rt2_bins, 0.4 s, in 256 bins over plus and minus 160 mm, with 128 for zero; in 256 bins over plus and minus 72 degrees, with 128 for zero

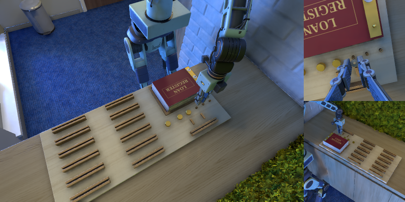R 528 -75 89, 1 0 -100, 0 100 0, 17. Base. Camera 716 -445 687, -41 26 -87, 49 87 3

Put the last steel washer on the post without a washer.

0 102 161 151 128 128 128 255 128 128 128
